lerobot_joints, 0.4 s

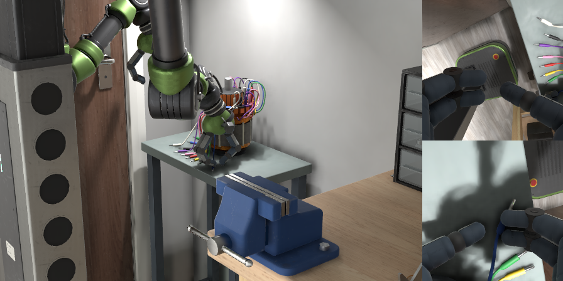R joints -47 12 75 -32 -75 -121, 429 81 6, -13 -11 -98, -98 16 12, 15, tips 0 -16 130, 12 16 130, -12 16 131. L joints 16 -15 140 21 -103 145, 334 273 209, -18 8 -98, 86 -47 -19, 13, tips 0 16 130, 12 -14 131, -12 -14 131. Torso joints 665. Base. Camera -619 -1354 672, 55 77 -32, 81 -59 -1
{"right_j1.pos": -47.5, "right_j2.pos": 12.2, "right_j3.pos": 75.0, "right_j4.pos": -32.2, "right_j5.pos": -75.0, "right_j6.pos": -121.2, "right_grip.pos": 12, "right_thumb_x.pos": 0.0, "right_thumb_y.pos": -16.3, "right_thumb_z.pos": 129.6, "right_index_x.pos": 11.5, "right_index_y.pos": 16.4, "right_index_z.pos": 130.5, "right_middle_x.pos": -11.5, "right_middle_y.pos": 15.9, "right_middle_z.pos": 130.8, "left_j1.pos": 16.0, "left_j2.pos": -15.1, "left_j3.pos": 140.3, "left_j4.pos": 20.8, "left_j5.pos": -103.2, "left_j6.pos": 144.6, "left_grip.pos": 11, "left_thumb_x.pos": 0.0, "left_thumb_y.pos": 16.0, "left_thumb_z.pos": 129.7, "left_index_x.pos": 11.5, "left_index_y.pos": -14.4, "left_index_z.pos": 130.8, "left_middle_x.pos": -11.5, "left_middle_y.pos": -14.4, "left_middle_z.pos": 130.8, "t1.pos": 665.4, "forward.pos": 0.0, "left.pos": 0.0, "turn_left.pos": 0.0}

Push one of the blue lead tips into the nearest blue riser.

{"right_j1.pos": -47.8, "right_j2.pos": 10.4, "right_j3.pos": 79.1, "right_j4.pos": -32.7, "right_j5.pos": -75.7, "right_j6.pos": -120.7, "right_grip.pos": 12, "right_thumb_x.pos": 0.0, "right_thumb_y.pos": -16.5, "right_thumb_z.pos": 130.1, "right_index_x.pos": 11.5, "right_index_y.pos": 16.6, "right_index_z.pos": 130.9, "right_middle_x.pos": -11.5, "right_middle_y.pos": 14.9, "right_middle_z.pos": 130.8, "left_j1.pos": 16.0, "left_j2.pos": -15.1, "left_j3.pos": 140.4, "left_j4.pos": 20.8, "left_j5.pos": -103.2, "left_j6.pos": 144.7, "left_grip.pos": 11, "left_thumb_x.pos": 0.0, "left_thumb_y.pos": 16.2, "left_thumb_z.pos": 130.0, "left_index_x.pos": 11.5, "left_index_y.pos": -14.5, "left_index_z.pos": 130.7, "left_middle_x.pos": -11.5, "left_middle_y.pos": -14.5, "left_middle_z.pos": 130.7, "t1.pos": 665.4, "forward.pos": -0.1, "left.pos": 0.0, "turn_left.pos": 0.0}
